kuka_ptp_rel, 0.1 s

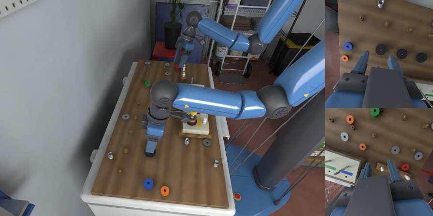R joints 7 8 103 9 -99 -34, 527 -233 130, 23 14 -96, 50 -87 0, 48. L joints 8 23 80 1 -93 -6, 606 284 109, 17 0 -98, 3 -100 0, 57. Torso joints 802. Base. Camera 541 684 654, 5 -72 -69, -100 -10 2

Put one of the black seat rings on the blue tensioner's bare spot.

R: PTP_REL {A1 2.21, A2 2.37, A3 -4.02, A4 0.33, A5 0.63, A6 -3.46}
L: PTP_REL {A1 -0.21, A2 0.80, A3 -1.48, A4 -0.05, A5 0.09, A6 -0.41}
